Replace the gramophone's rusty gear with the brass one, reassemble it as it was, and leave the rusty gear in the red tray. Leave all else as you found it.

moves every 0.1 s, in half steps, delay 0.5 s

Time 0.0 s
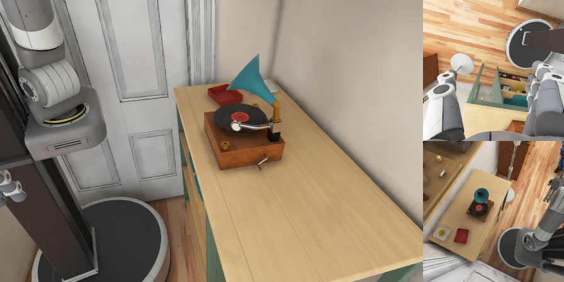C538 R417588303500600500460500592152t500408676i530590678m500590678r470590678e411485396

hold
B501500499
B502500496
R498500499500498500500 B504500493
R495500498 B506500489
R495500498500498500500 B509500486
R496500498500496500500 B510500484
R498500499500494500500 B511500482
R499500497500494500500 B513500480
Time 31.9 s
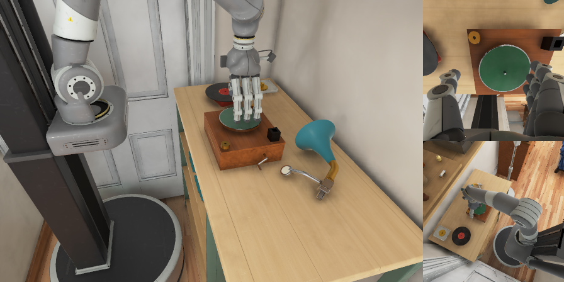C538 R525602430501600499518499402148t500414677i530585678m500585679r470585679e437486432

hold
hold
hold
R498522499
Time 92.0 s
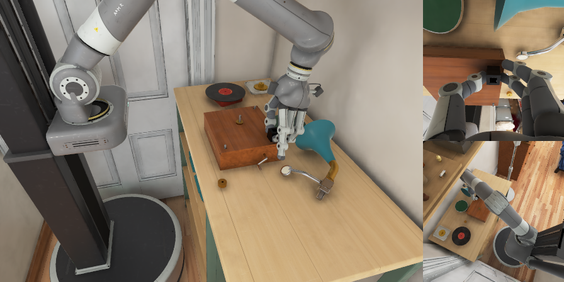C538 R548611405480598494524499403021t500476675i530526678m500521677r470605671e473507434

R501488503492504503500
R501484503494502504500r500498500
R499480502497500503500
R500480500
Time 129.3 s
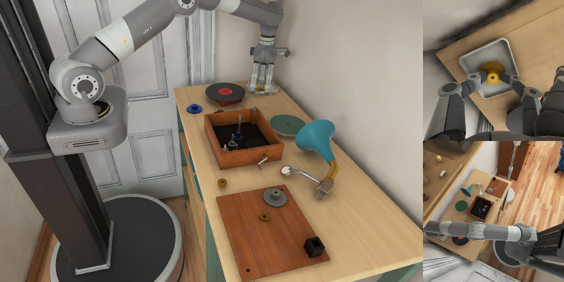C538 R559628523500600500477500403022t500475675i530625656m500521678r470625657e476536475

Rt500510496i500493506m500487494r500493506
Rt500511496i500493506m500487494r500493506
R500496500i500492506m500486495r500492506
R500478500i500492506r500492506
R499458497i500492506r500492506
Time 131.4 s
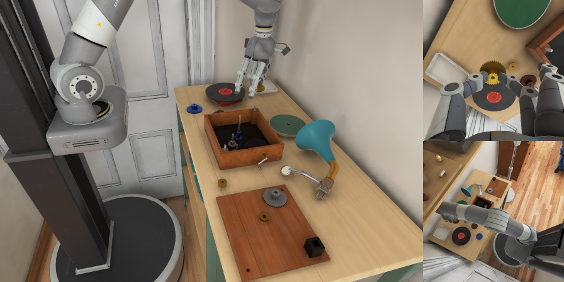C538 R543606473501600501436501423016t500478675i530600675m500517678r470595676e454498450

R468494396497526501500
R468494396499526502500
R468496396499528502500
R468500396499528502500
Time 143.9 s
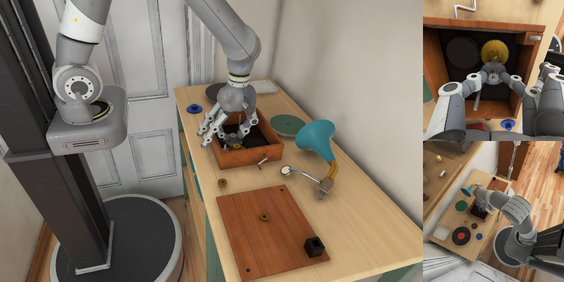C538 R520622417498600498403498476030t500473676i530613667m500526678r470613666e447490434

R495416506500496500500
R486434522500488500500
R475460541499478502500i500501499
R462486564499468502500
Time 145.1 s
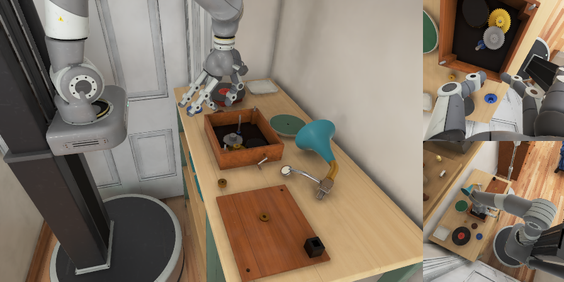C538 R507604438499600498419498442030t500472676i530625657m500526678r470625657e424482428

R451534581503458499500
R460526565502466501500
R470520548502476501500
R486510527502488501500
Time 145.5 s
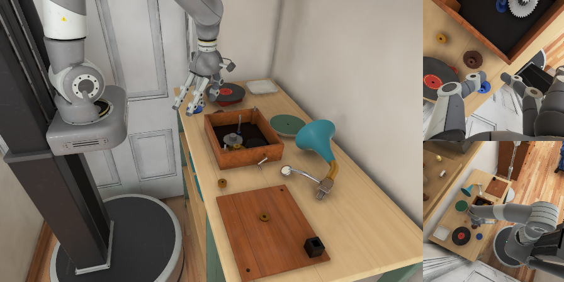C538 R494613459500600498447499415030t500472676i530625657m500526678r470625657e423482431

R495502506502496501500
hold
hold
hold
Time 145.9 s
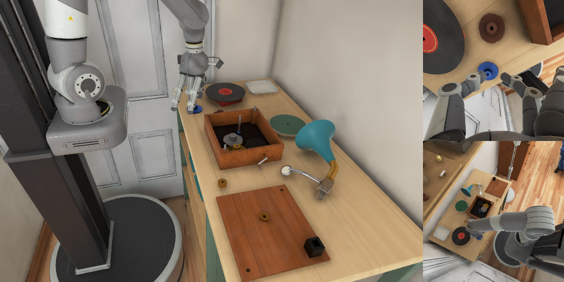C538 R485620474500600499471499404030t500472676i530625657m500526678r470625657e424483436

hold
hold
R501522498500502500500
R501544498
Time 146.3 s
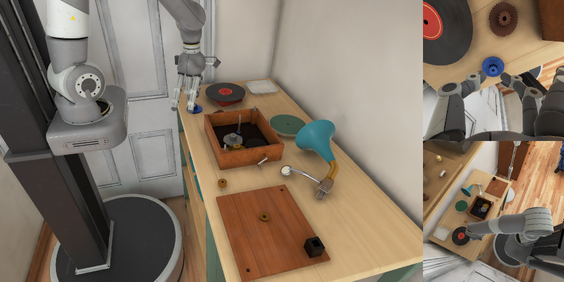C538 R485620475500600500473500404030t500472676i530625657m500526678r470625657e424483436

R502544501
R500528500
R498514499
hold
hold
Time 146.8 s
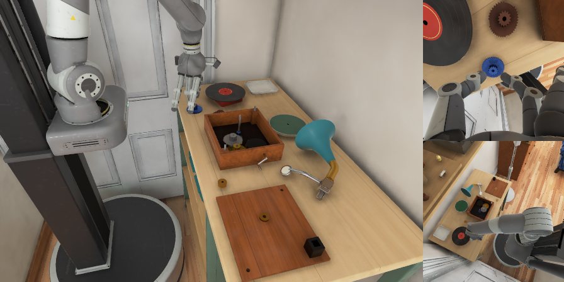C538 R485625475500600500472500404030t500472676i530625657m500526678r470625657e427484439

hold
Rt500505500m500494500
hold
Rt500505500m500494500
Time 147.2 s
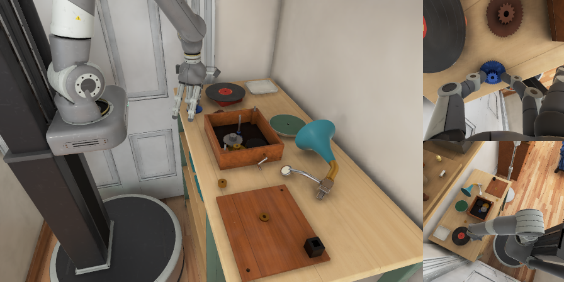C538 R485629475500600500472500404030t500472676i530625657m500526678r470625657e429485441

Rt500505500m500494500
Rt500500499m500494500
Rt500501499m500498499
Rt500505498i500498502m500493497r500499501
Rt500509497i500494505m500489495r500495504
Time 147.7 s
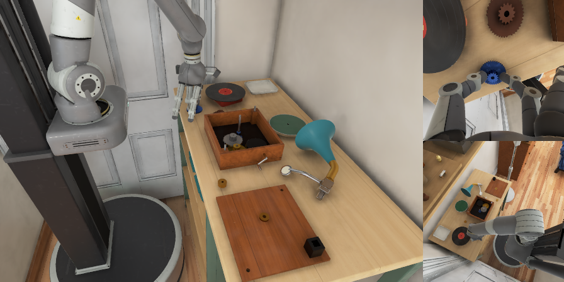C538 R485629475500600500472500404021t500476676i530625657m500521678r470625657e429485441

Rt500511496i500493506m500486494r500491508
Rt500510497i500493506
R500488500i500492506r500492506
R500468500i500492506m500486495r500492506
R505448494502498501500i500492506r500492506
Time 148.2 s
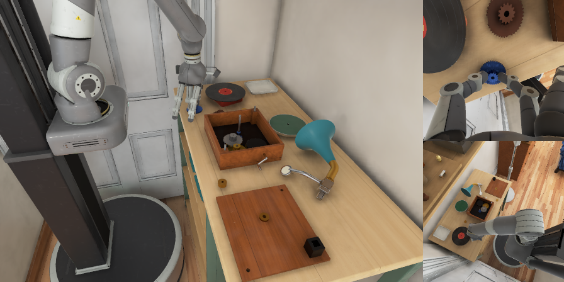C538 R485629475500600500472500404017t500477676i530623658m500518678r470623658e429485441

R513436482502496501500i500492505r500492505
R529436465500490500500
R543442449500484500500i500497502r500498501
R555454435500480500500i500495502r500496502
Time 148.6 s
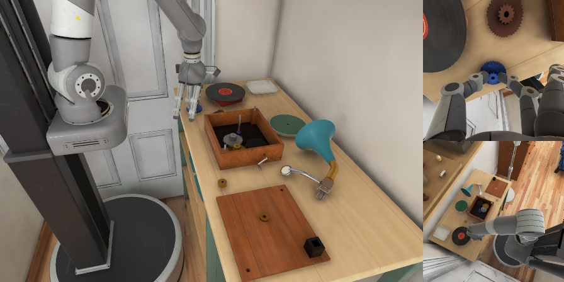C538 R485624475500600500472500404016t500478675i530612667m500518678r470612667e427484439

R565466424498478499500i500495503r500495503
R566474420497476501500i500496502
R567476418499474502500i500495502r500496502
R569474419500474500500
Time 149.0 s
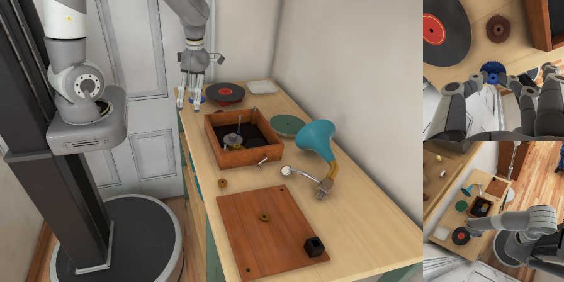C538 R492611466500600501481501402016t500478675i530606671m500518678r470606671e422482431

R567474418499476497500
R566478420498476499500i500496502r500498501
R566482422498476499500
R556490433500480500500
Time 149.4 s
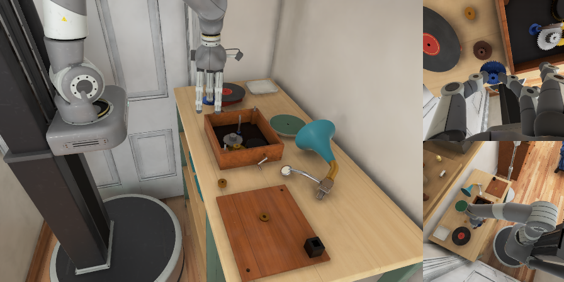C538 R507605448499600501500501400016t500478675i530600674m500518678r470600674e425482429

R539498452500486500500
R521502472498492499500
R509500491499496497500
hold
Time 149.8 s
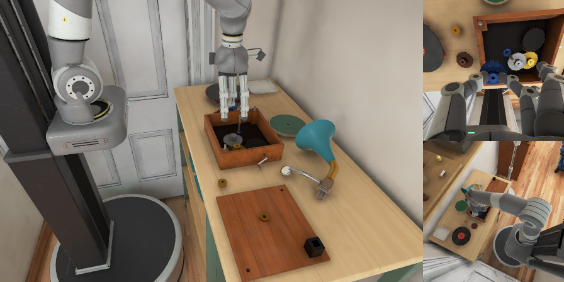C538 R520601432500600500517500401016t500478675i530596676m500518678r470598675e433484429

hold
hold
hold
hold
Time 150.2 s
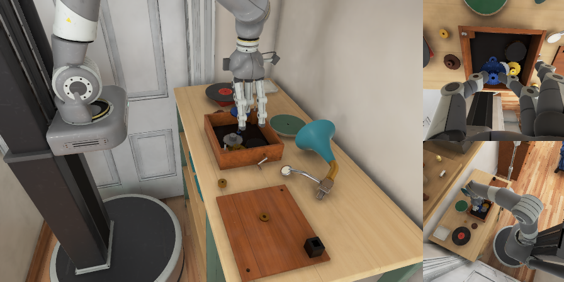C538 R525601425500600501524501403016t500478675i530595677m500518678r470598675e438486429

hold
R498508504496500498500
R498516505494500499500
R498520504
R499520502
R500524500
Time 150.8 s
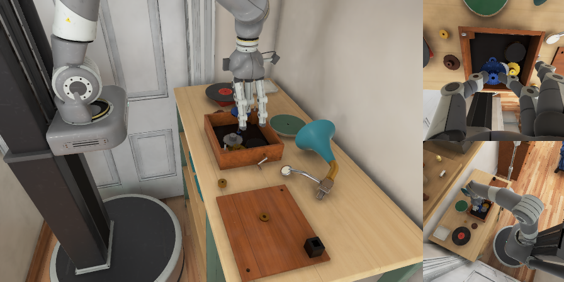C538 R525601425500600500524500403016t500478675i530595677m500518678r470598675e438486429

R500530500
R500534500
R500532500
R498532499
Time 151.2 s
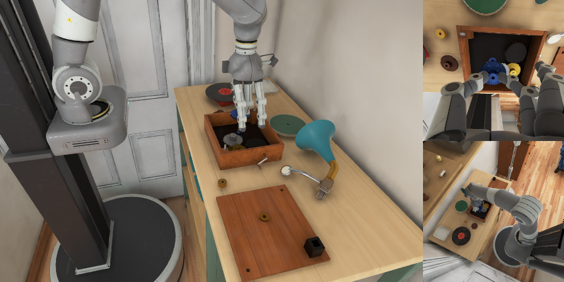C538 R525605426500600498524498403016t500478675i530595677m500518678r470598675e439486431

R498532499
R500526500
R500520500
R500512500
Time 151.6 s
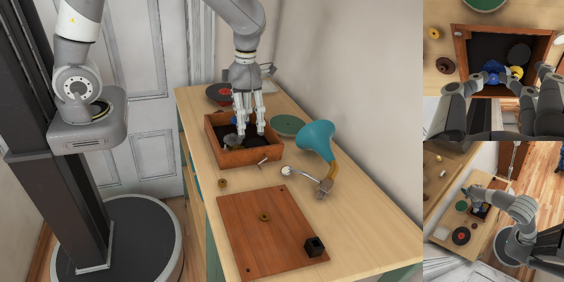C538 R525612426500600498524498403016t500478675i530595677m500518678r470598675e443488432

hold
hold
hold
hold
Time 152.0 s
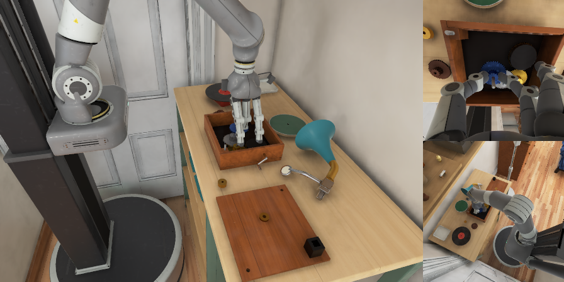C538 R525618426500600498524498403016t500478675i530595677m500518678r470598675e446489433

Rt500507498m500489496
Rt500502500m500496499
Rt500499500m500501500
Rt500498500m500502500
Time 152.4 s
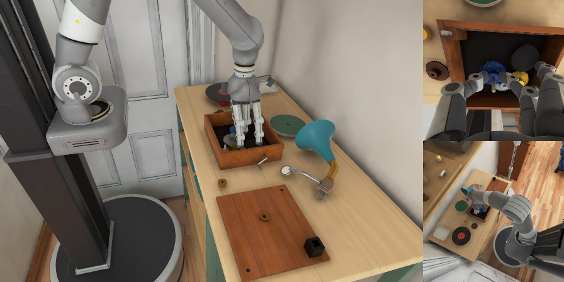C538 R525619426501600498524498403016t500478675i530595677m500518678r470598675e447490433

Rt500497499m500503499
Rt500496500m500504500
Rt500495500i500515492m500506500r500513492
Rt500497500i500520488m500504500r500516490
Ri500521487r500516490
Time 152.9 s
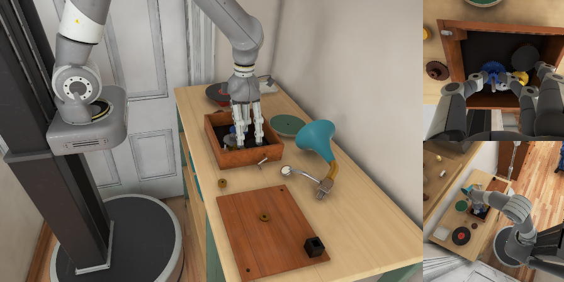C538 R525619426501600498524498403020t500477676i530595677m500520679r470598675e447490433

Ri500516489r500516489
R498496499i500512491r500514489
R498482499i500508494
R500464500i500504496r500505496
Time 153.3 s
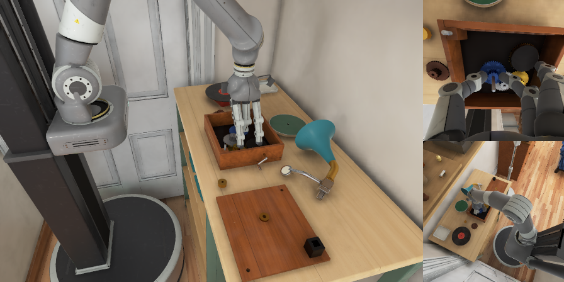C538 R525619426501600498524498403028t500473676i530601674m500524678r470603673e446490433

R500458500
R500464500i500502498
R501480498i500503497
Ri500503497
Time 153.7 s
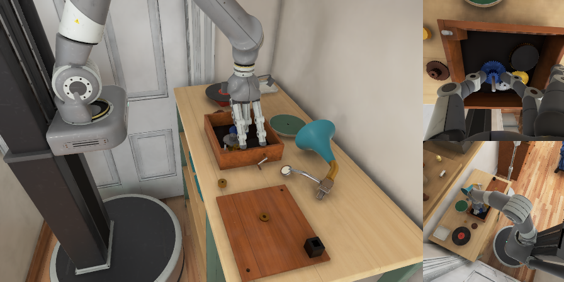C538 R525618426501600498524498403030t500472676i530621660m500525678r470621660e445489433

Ri500505496
hold
Ri500503497m500501500
Rt500491504i500497502m500510503
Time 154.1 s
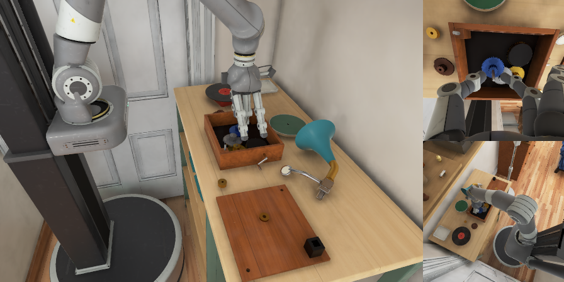C538 R525610426501600498524498403030t500472676i530621660m500525678r470625657e441487431

Rt500470507i500487510m500530506
Rt500449504i500477514m500545504
Rt500443497i500481511m500554497
Rt500459494i500488506m500539494
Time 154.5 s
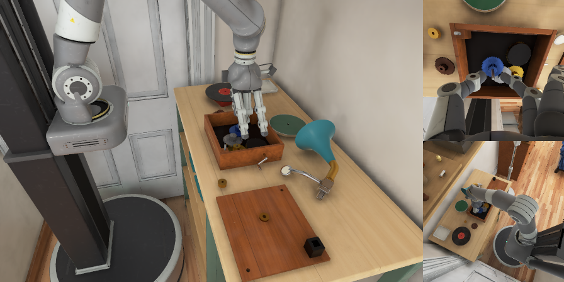C538 R525610426501600498524498403030t500472676i530623659m500525678r470625657e442487431

Ri500498500m500523494
Rt500489496m500509497
hold
R500496500t500501499i500497498m500496500
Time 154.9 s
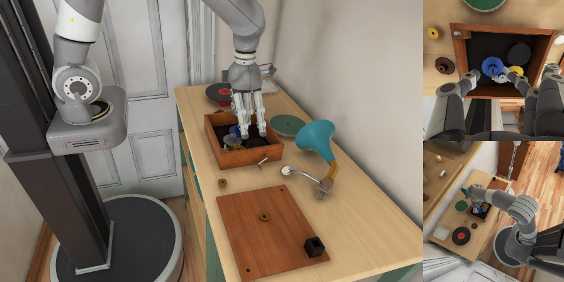C538 R525610426501600498524498403113t500431682i530597677m500567684r470625657e442487431

R500484500t500510499i500489497m500488500
R502472496t500511500m500488500
R503466488t500511499m500489499
R507470479t500508500i500492499m500489500
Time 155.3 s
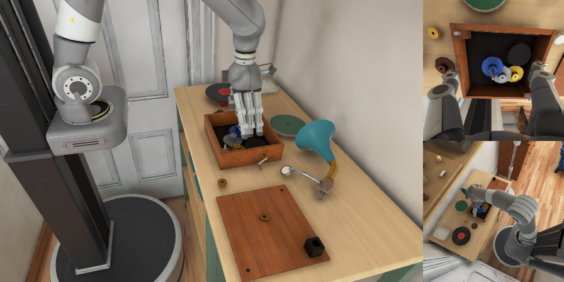C538 R525610426501600498524498403152t500410677i530589681m500590678r470625657e442487431

R511478470499500502500t500507500i500488500m500488500
R513488460498500504500t500506500i500488500m500488500
R518496449500500504500t500507500i500488500m500488500
R520500441500500504500t500507499i500488500m500488500
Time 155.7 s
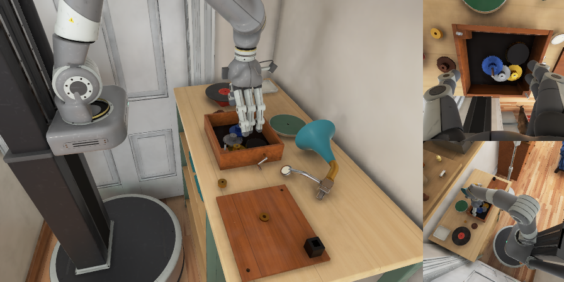C538 R525605425501600498524498403134t500419676i530578678m500577678r470625657e439486430

R521500437498500504500t500508499i500488500m500488500
R519500438498500504500t500508499i500488500m500488500
R519500438t500509500i500488500m500488500
R521504437498500504500t500510500i500488500m500488500
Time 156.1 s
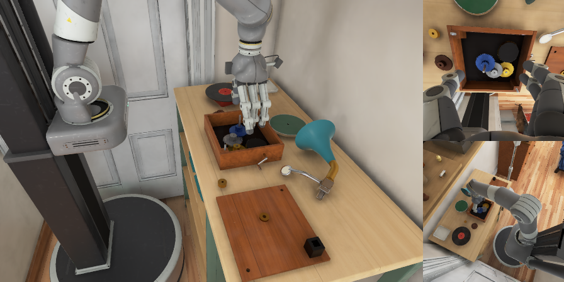C538 R528602418499600497524498403115t500426676i530567678m500565678r470625657e442487429

R521506437498500504500t500511500i500488500m500488500
R521508437500500504500t500511500i500488500m500488500
R521510439t500510500i500489500m500495500
R521512439499500502500t500512500i500495500m500495500
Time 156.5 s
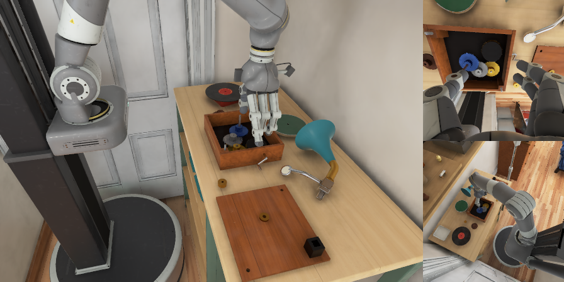C538 R533602402496600497524498403090t500436676i530551678m500549678r470625657e449490427

R521512439498500504500t500512500i500495500m500496500
R521512437498500504500t500512500
R519512438498500504500t500512500m500498500
R519510438t500502500i500497500m500497500
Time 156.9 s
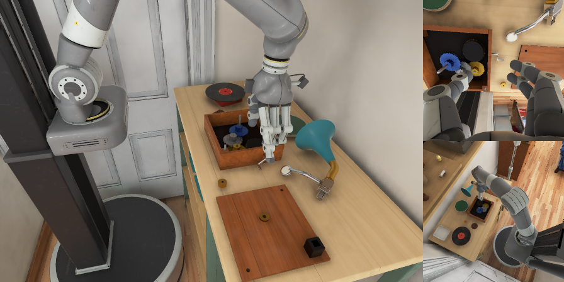C538 R537603390493600497524499403068t500446676i530539678m500537678r470625657e458495423

R521512439499500502500t500502500i500499500m500500501
R521512439498500504500t500502500i500499500m500499500
R521512439498500504500t500507499i500497499m500497499r500498502
R521512439498502504500t500501500i500501500m500500499r500500499
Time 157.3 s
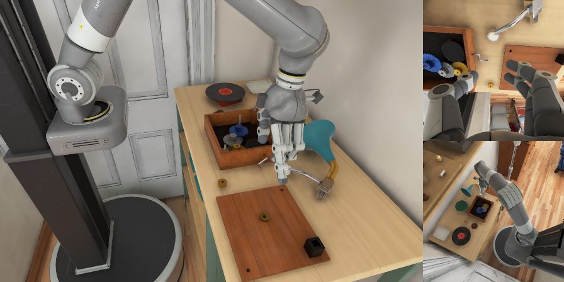C538 R541606375489599497524499403049t500460676i530533678m500533678r470625657e467501418

R519512438t500502500m500501500
R521514439499500502500r500501499
R521512439498498504500t500501500r500505496
R521512439498500504500m500501500r500505496
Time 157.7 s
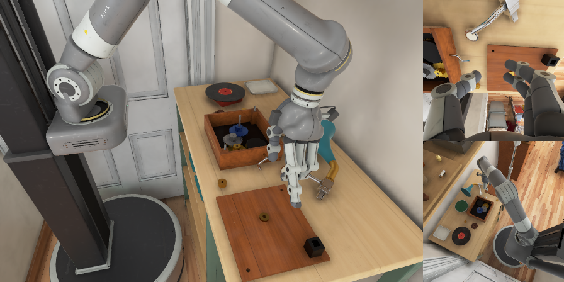C538 R545608363487599496524499403046t500462676i530531678m500532678r470625657e475508412

R521512439499500502500r500503497
R519512438499500502500
R519512438498500504500
R519512443r500503497
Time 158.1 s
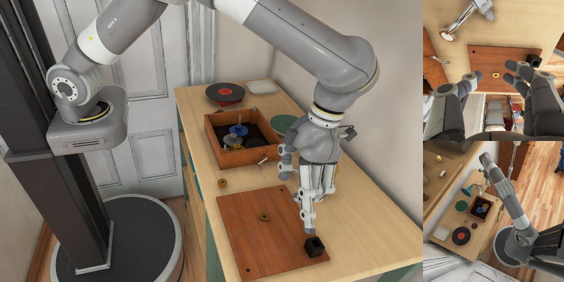C538 R550611347484599496524500403044t500465676i530532678m500532678r470622659e482518403

R517510453499500502500
R513508462499500502500
R509512475
R504512486
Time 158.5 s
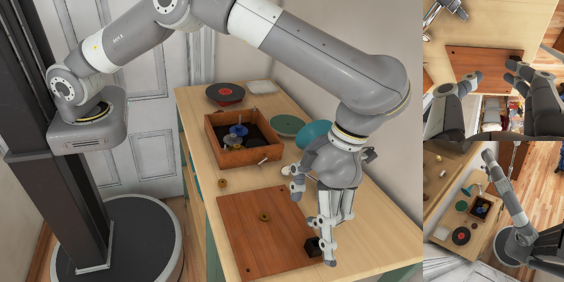C538 R554614335482598495524500403044t500465676i530532678m500532678r470623659e488530393

R502506496r500503497
hold
hold
R500500500
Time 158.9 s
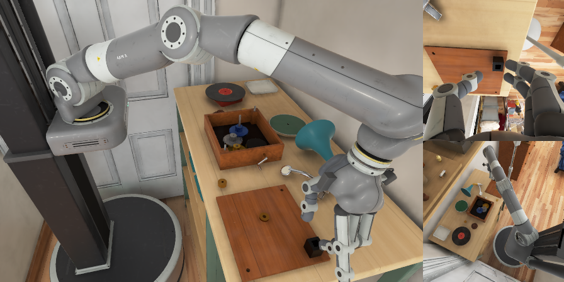C538 R557617325479598495524500403044t500465676i530532678m500532678r470623659e490542385

hold
hold
hold
R498518499
R498534499
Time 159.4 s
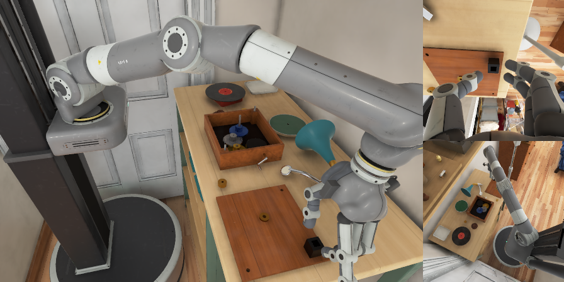C538 R557617324480598495524500403044t500465676i530532678m500532678r470622659e491543384

R497538501
R500532500
R500526500
R500520500
hold
R500500500
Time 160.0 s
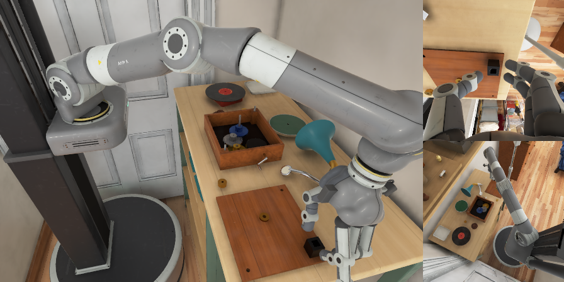C538 R557623324480598495524500403044t500465676i530532678m500532678r470622659e491544385

hold
hold
Rt500508500i500492500m500492500r500502498
Rt500512500i500488500m500488500
